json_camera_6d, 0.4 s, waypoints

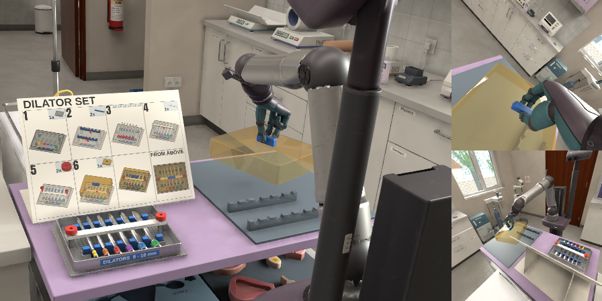R 113 -37 1536, -8 92 37, 71 -21 67, 10, tips 15 33 124, 25 58 126, 6 59 125, -10 41 56, -22 41 51. Base. Camera 679, 8 -93 -36
{"arm": {"position": [0.113, -0.037, 1.536], "rotation": [-0.700, -0.319, 0.640, 0.710, -0.207, 0.673], "gripper": 0.010, "thumb": [0.015, 0.033, 0.124], "index": [0.025, 0.058, 0.126], "middle": [0.006, 0.059, 0.125], "ring": [-0.010, 0.041, 0.056], "little": [-0.022, 0.041, 0.051]}, "base": [0.000, 0.000, 0.000]}

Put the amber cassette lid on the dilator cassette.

{"arm": {"position": [0.073, -0.004, 1.442], "rotation": [-0.862, -0.254, 0.438, 0.499, -0.280, 0.820], "gripper": 0.000, "thumb": [0.018, 0.060, 0.112], "index": [0.021, 0.043, 0.120], "middle": [0.005, 0.046, 0.119], "ring": [-0.010, 0.043, 0.055], "little": [-0.021, 0.041, 0.051]}, "base": [0.000, 0.001, 0.000]}
